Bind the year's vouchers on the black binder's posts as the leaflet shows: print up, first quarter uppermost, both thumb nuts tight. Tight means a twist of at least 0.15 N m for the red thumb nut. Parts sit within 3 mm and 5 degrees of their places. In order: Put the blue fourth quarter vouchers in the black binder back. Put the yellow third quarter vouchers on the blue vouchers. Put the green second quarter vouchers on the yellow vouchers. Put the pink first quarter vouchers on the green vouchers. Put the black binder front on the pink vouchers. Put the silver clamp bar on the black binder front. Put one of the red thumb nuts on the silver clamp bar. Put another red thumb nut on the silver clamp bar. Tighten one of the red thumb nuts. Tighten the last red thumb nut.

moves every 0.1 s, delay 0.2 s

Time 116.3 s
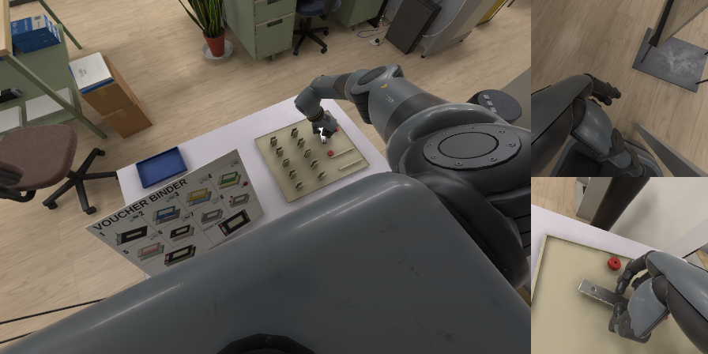C566 R564689387500600500599500487004t517530607i525558609m506544566r487541559e558580330 L442731170480571567525437574096t517513622i529394623m506393625r482393621e457595158 E475566

R492465467502522512500 L500500500
R490464463502524512500
R486467461501524512500
R482470460500525511500
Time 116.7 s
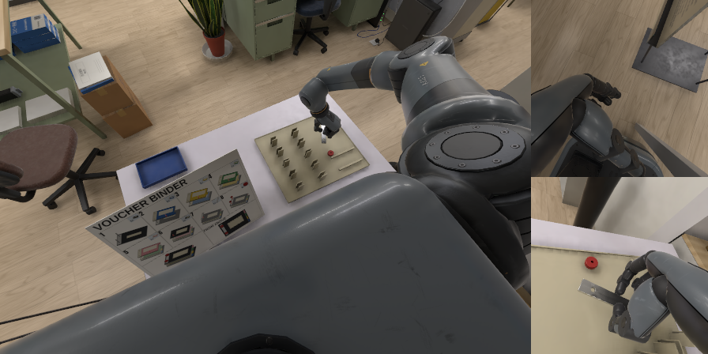C566 R561678378490599504595510469004t517530608i525558609m506544565r487541558e574567331 L442731170480571567525437574096t517513622i529394623m506393625r482393621e457595157 E475566

R480473459498525510500
R479476458497525510500
R477478456497526510500
R475481454496526509500
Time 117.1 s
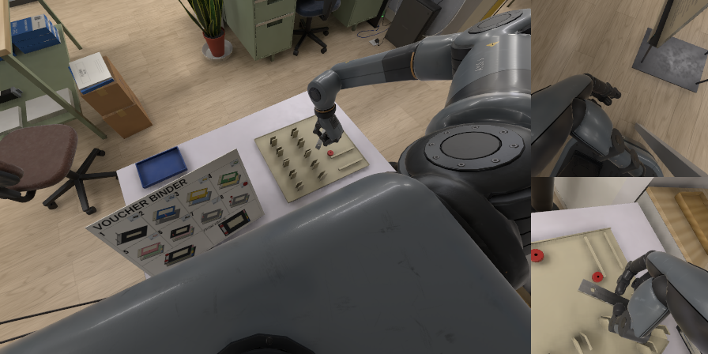C566 R554665362477597512574525438004t517530608i525558609m506544565r487541558e589555325 L442731170480571567525437574096t517513622i529394623m506393625r482393621e457595158 E475566

R473484454495525507500
R471488454495525506500e510491491
R470491453495526506500e509493492
R469493453494526506500e508498493
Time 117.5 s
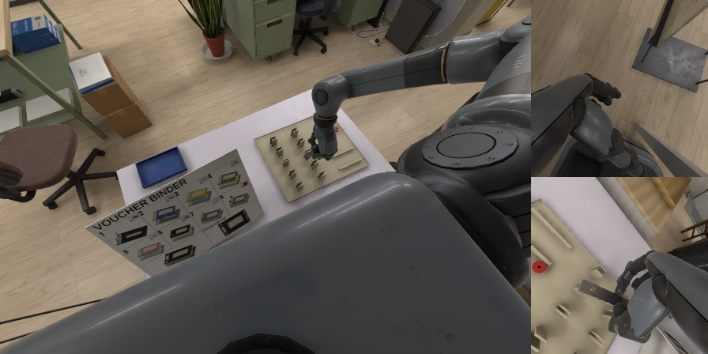C566 R543656342472594518542529414004t517530608i525558609m506544565r487541558e598549318 L441731170480571567525437574096t517513622i529394623m506393625r482393621e457595158 E475566

R470496453493525505500e505502496
R469499453493525504500
R469502454493525503500
R468504454493526503500
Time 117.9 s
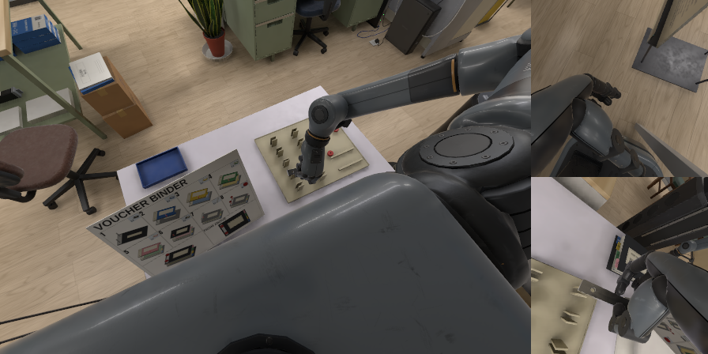C566 R530654322473594522505525403004t517530608i525558609m506544565r487541558e601547315 L442731170480571567525437574096t517513622i529394623m506393625r482393621e457596158 E475566

R469507454492526502500
R470510455492526501500
R471512457492525501500
R473514458491524501500
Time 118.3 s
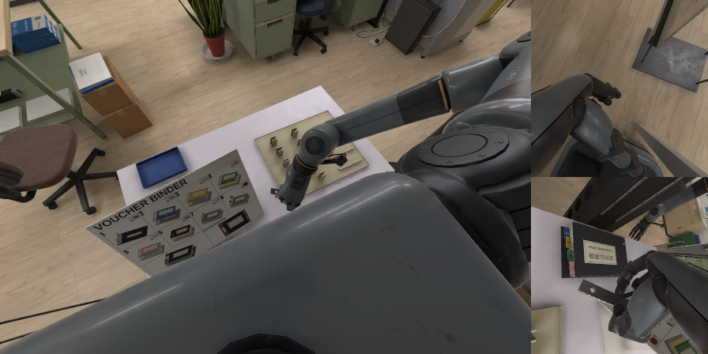C566 R517656302479595523467515407004t517530608i525558609m506544565r487541558e599553316 L442731170480571567525437574096t517513622i529394623m506393625r482393621e457596158 E475566

R475516459491524500500e487536501
R476517460490524498500e493546489
R477519462490525498500e498551477
R479522464490525498500
